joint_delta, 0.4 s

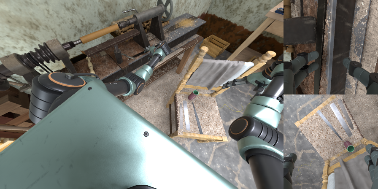R joints 57 0 59 0 -116 -90, 656 -238 900, 0 0 -100, 0 100 0, 126, tips 0 -75 146, 12 74 147, -12 74 147. L joints 42 2 56 -43 -79 74, 691 419 818, 27 70 -66, -16 -65 -74, 46, tips 0 32 146, 12 -31 146, -12 -31 147. Torso joints 625. Camera 107 40 1368, 38 29 -88, 60 -80 0

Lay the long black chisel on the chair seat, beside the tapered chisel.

R500500499500500500500 L520535444531546506501t500500500i500500500m500500500
